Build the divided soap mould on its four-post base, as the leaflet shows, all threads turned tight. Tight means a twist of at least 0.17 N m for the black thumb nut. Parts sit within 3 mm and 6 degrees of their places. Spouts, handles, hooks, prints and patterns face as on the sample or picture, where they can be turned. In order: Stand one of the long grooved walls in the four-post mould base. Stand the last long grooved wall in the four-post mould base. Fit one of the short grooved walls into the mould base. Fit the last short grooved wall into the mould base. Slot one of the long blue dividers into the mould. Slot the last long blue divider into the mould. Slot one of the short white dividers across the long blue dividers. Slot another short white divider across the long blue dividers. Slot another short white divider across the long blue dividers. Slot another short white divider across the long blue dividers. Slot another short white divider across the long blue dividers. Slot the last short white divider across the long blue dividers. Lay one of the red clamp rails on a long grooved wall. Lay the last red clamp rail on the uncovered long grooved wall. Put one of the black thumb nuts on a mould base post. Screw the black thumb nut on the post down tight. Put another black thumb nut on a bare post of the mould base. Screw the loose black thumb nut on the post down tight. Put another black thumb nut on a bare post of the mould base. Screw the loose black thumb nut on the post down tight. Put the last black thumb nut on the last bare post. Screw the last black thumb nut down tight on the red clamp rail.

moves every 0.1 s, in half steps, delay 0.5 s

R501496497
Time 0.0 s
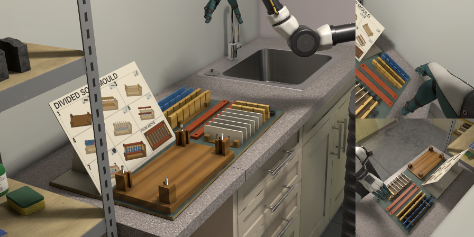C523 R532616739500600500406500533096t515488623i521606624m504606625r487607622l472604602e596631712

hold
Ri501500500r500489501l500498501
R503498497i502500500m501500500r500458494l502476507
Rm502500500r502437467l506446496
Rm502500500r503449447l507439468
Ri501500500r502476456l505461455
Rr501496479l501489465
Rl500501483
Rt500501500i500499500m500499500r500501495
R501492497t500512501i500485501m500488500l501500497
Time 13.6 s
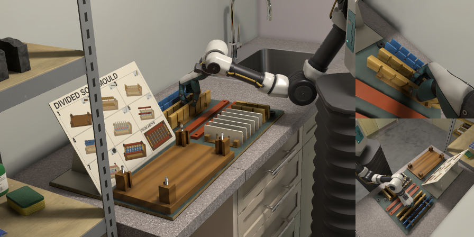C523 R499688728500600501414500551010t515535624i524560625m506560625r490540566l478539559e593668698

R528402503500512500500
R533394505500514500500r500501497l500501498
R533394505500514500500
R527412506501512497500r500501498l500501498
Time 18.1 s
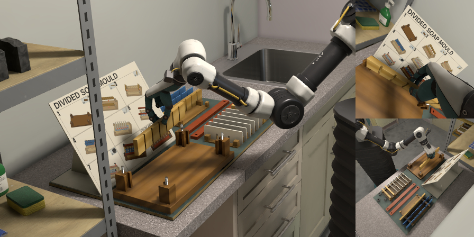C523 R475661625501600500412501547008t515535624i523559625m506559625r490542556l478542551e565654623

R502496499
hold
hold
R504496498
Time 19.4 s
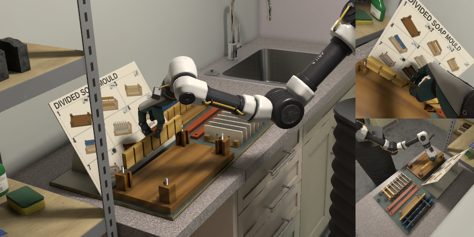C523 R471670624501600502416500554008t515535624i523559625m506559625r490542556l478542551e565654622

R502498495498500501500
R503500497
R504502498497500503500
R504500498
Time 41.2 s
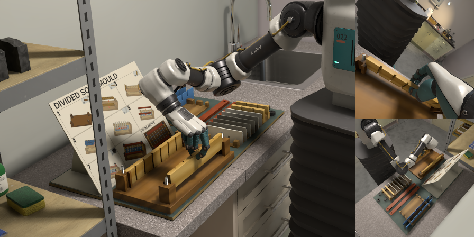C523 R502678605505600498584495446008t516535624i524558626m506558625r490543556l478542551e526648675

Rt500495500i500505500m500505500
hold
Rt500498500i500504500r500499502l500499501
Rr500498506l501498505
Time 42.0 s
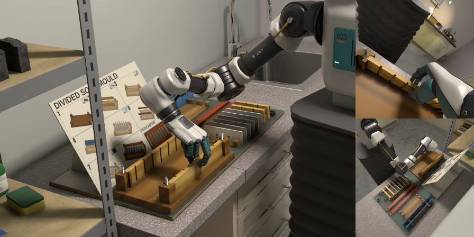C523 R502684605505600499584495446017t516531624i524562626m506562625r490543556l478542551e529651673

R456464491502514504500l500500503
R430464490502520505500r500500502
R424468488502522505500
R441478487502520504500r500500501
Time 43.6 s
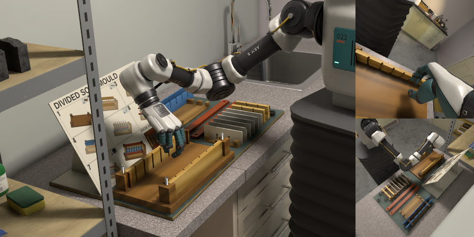C523 R484673602500600500573500432021t516529624i524565626m506565625r490540566l478539559e521647666

B488514440
B487516434
B486517428
B485519423
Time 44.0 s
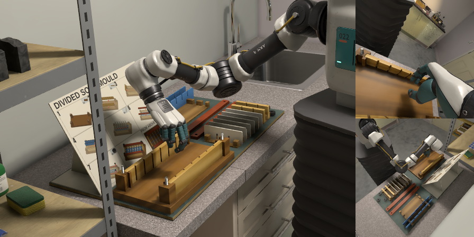C523 R488673612500600500567500426021t516529624i524565626m506565625r490540566l478539559e528647672

B485519419
B484520418
B484520418
B483520417
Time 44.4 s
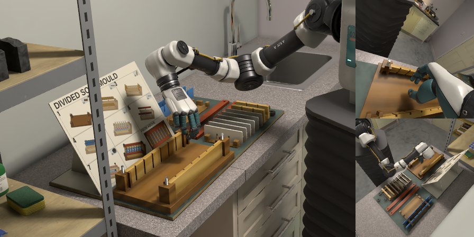C523 R496673631500600500556500417021t516529624i524565626m506565625r490540566l478539559e546647684

B484520418
B485519421
B485519424
B486516431
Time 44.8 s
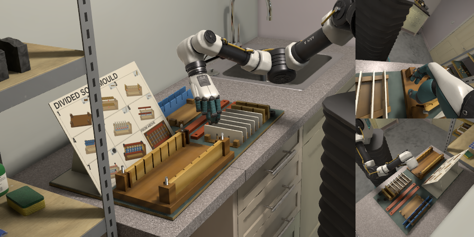C523 R517673659500600500532500405021t516529624i524565626m506565625r490540566l478539559e575647696

B487515436
B489513443
B490512451
B492510459
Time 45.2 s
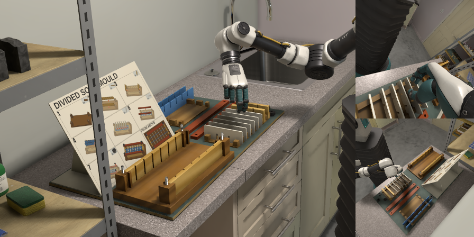C523 R542673679500600500508500400021t516529624i524565626m506565625r490540566l478539559e608647701

B494507469
B496505479
B497503488
hold
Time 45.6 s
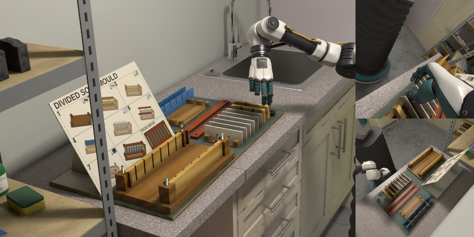C523 R564673690500600500490500400021t516529624i524565626m506565625r490540566l478539559e634647700

hold
hold
R491500509500506500500
R479502521500512500500
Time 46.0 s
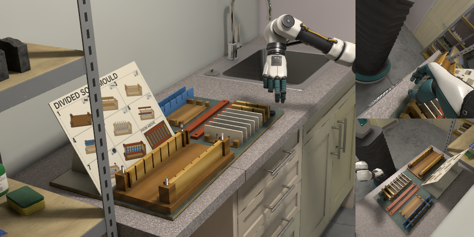C523 R575673693500600500482500402021t516529624i524565626m506565625r490540566l478539559e647647697

R461504544500522500500
R446504564500528500500
R434508578501532502500
R431512580503530501500
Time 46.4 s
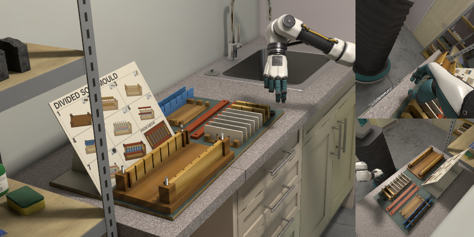C523 R575673694500600500481500402021t516529624i524565626m506565625r490540566l478539559e648647697

R439518569503526501500
R450520555502520499500
R473520532503512501500
R488516512503506501500
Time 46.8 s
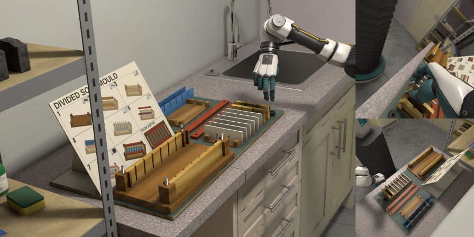C523 R566675704501600499466499406021t516529624i524565626m506565625r490540566l478539559e641647695

R501508502
hold
hold
hold
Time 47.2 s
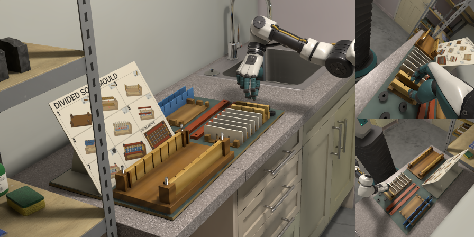C523 R554679717501600499451500413021t516529624i524565626m506565625r490540566l478539559e625642692

hold
hold
R503496497
hold
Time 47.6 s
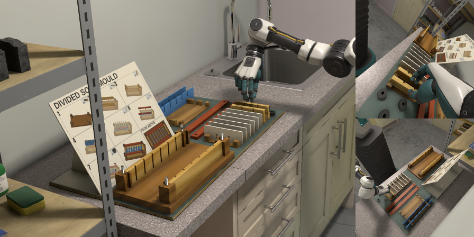C523 R553681718501600500449500414021t516529624i524565626m506565625r490540566l478539559e623642691

R505494498
hold
R503496497
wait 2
R504504498
R505514498
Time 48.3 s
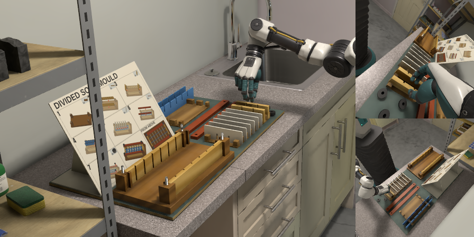C523 R554681718500600500449500414021t516529624i524565626m506565625r490540566l478539559e623642691

R505524498
R504526498t499504500i500494500m500495500
R504522498500502500500
R503514497i500494500m500495500
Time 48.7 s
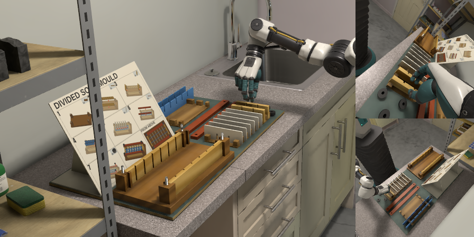C523 R554681718500600500449500414021t516529624i524565626m506565625r490540566l478539559e623642691

R503506497t500504500i499494500m500495500
Ri499499500m500495500
Rt501502499i499497499m500499499
Rt501509497i499495498m500497498r500500498l501500499
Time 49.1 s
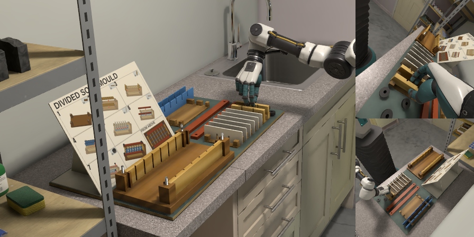C523 R554686719500600500449500414016t515531624i524562626m506563625r490540566l478539559e624643690

Rt502515495i499492497m499494497r500500497l501500497
Rt502516495i499491497m499493497
R502490499t502516495i498490497m499492497r500500497
R502476499r500500497l501501498
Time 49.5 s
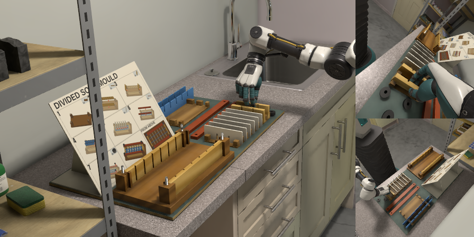C523 R554688718500600500449500414011t515533625i524559626m506558626r490540566l478539559e624643690

R497458499501502502500l501501498
R491442500501508502500r500500497l500501498
R475434503500516500500
R451428509500526500500r500501497l500500498
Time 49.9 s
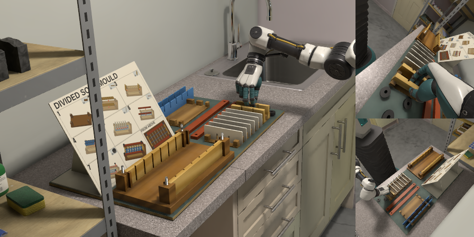C523 R554688718500600500449500414009t515534624i524558626m506558625r490540563l479539557e624643690

R443438510500528500500
R452454506500522500500t501516494l500501498
R475474503500514500500r499501498
R491486500
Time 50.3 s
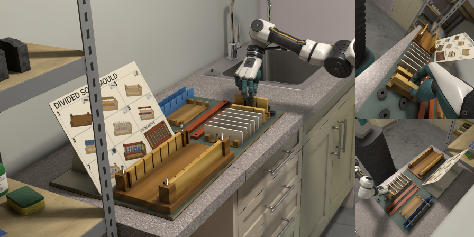C523 R553680719500600500446500416008t515534624i523558626m506558625r490540560l479540554e624642691

hold
Rr500502499l500501499
hold
B500501500
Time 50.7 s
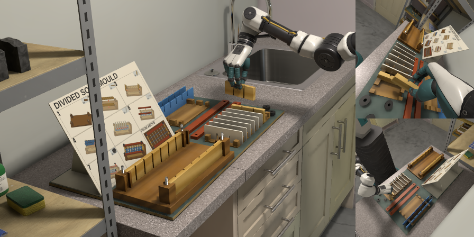C523 R543670721500600500433500426008t514534624i523558626m506558625r491541558l479541552e616636690

B500509505
B500522514
B500537525
B500549533
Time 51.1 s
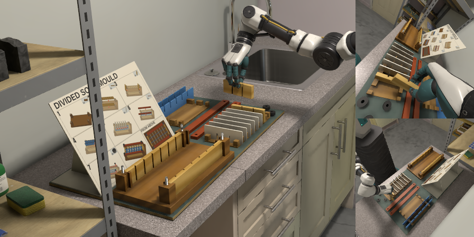C523 R542669722500600500431500427008t514534624i523558626m506558625r490542556l478542551e615635690

B499558538
B499560539
B499556537
B500546531
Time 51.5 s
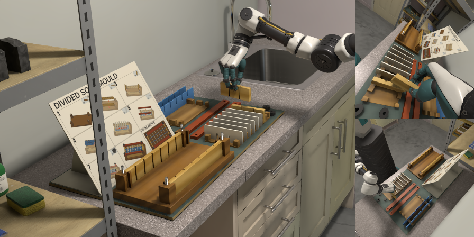C523 R539670718500600499433499426008t514534624i523557626m506558625r490543556l478542551e612635685

B500533523
B500516512
hold
hold
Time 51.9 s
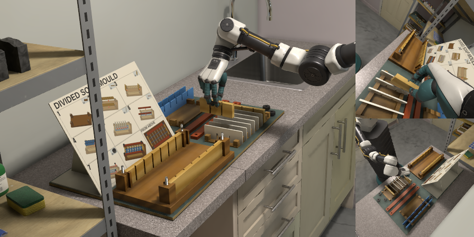C523 R519669675500600500442500418008t514534624i523557626m506558625r490543556l478542551e597635658

hold
hold
hold
hold
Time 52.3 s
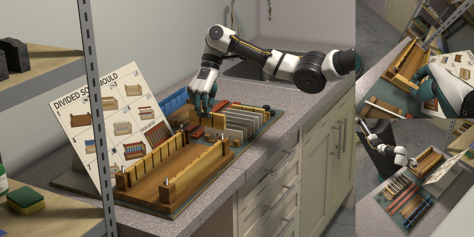C523 R512669656500600500447500415008t514534624i523557626m506558625r490543556l478542551e589635641

hold
hold
hold
hold
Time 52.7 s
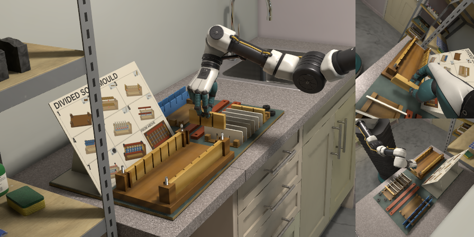C523 R512669659500600500447500416008t514534624i523557626m506558625r490543556l478542551e589635641

R499488487500504500500t502515495
R496480476500508500500
R487474457
R480472450
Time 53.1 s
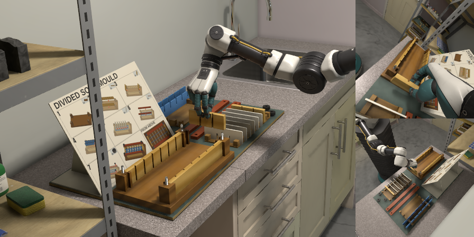C523 R512669657500600500447500415008t514534624i523557626m506558625r490543556l478542551e589635641

R479484454
R487502471499498498500
R495516485
R502518495500498500500
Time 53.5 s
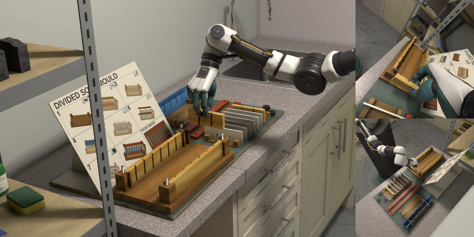C523 R511667655500600500444500417008t514534624i523557626m506558625r490543556l478542551e589636640

R504512498
hold
hold
hold
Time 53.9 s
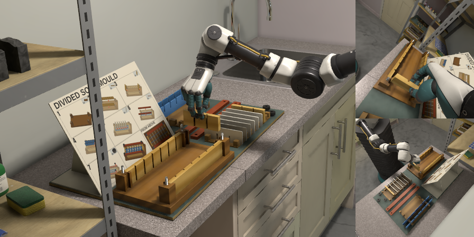C523 R507666647501600499444500417008t514534624i523557626m506558625r490543556l478542551e586637636

hold
R502498495502500504500
R504498494503500507500
R506502495505500506500
R506502495505500506500
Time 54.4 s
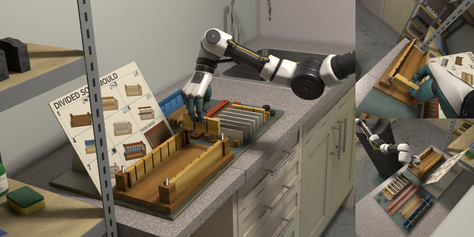C523 R507669648501600499445500417008t514534624i523557626m506558625r490543556l478542551e586637635

R506506495505500506500
R505508496503500507500
R505510496503500507500
R505506496
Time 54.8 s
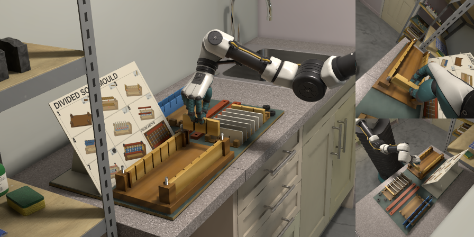C523 R507669647498600501445499417008t514534624i523557626m506558625r490543556l478542551e588639635

R506502495
R506498495
R503500497498500496500
R502502499497500493500
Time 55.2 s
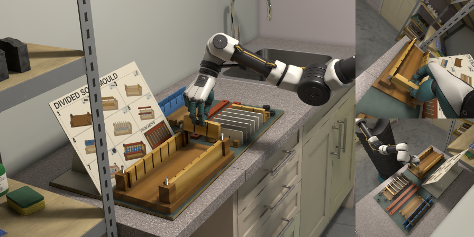C523 R507671647493600504445499417008t514534624i523557626m506558625r490543556l478542551e591642636

R497502499496500491500
R498502501497500493500
R496502502495500494500
R498500501495500494500
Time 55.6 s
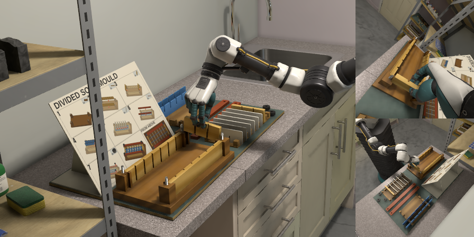C523 R508672646492600504445499417008t514534624i523557626m506558625r490543556l478542551e593644636

R499498498
hold
hold
Rt501514496i499491496m500492496
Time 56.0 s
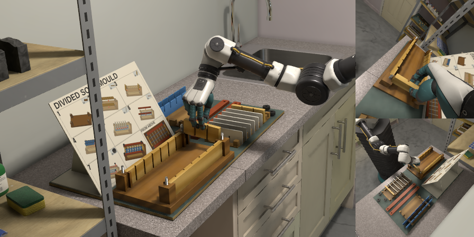C523 R507674647497600502445500417008t514534624i523557626m506558625r490543556l478542551e590642635

hold
R502502499
R502514499
R503526497
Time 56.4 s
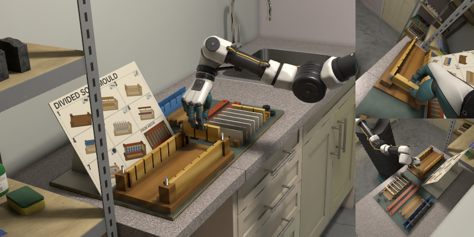C523 R507674647500600499445500417008t514534624i523557626m506558625r490543556l478542551e587639634

R503536497
R503534497
R503524497
R503512497t501508498i499496499m500496499
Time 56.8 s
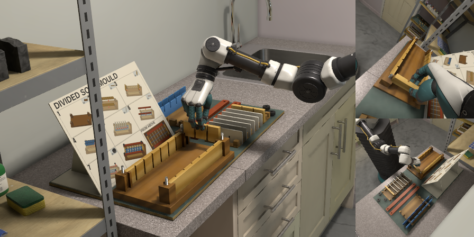C523 R507675647500600500445500417008t514534624i524557625m506558625r490543556l478542551e587639634

R503504497t500499500i500499500m500499500
R501500497t500498500i500502500m500502500
Rt500496500i500504500m500504500
Rt500496500i500505500m500505500
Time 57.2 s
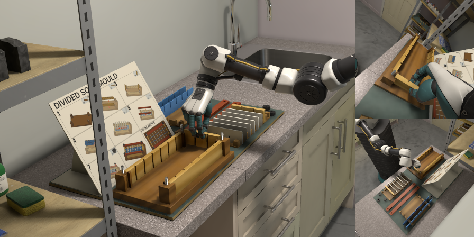C523 R507682647500600499445500417008t514534624i524557625m506558625r490543556l478542551e588641633

R504496498t500497500i500505500m500504500
Rt500499500m500503500r500499502l500500503
Rt501500500i500502500r500498506l500499504
R503494497r500498505l501497506
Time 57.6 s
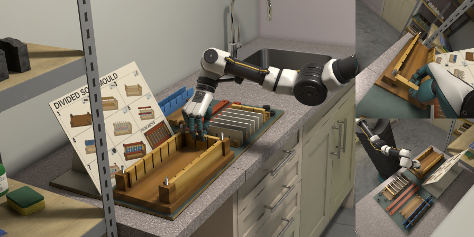C523 R507684647500600500445500417012t514531624i524558625m506559625r490543556l478542551e588641633

R503484497r500497504l500498503
R502472499500502500500r500498503l500500502
R503468503500512500500r500499503l500500502
R507472506500522500500
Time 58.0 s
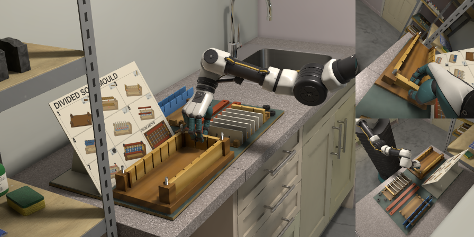C523 R507684647500600500445500417020t514528624i524564625m506564625r490542557l478542552e588641633

R513478509500532500500r500500502
R516482515501538502500r500501502l501500501
R517486519500540500500
R519488522500540500500
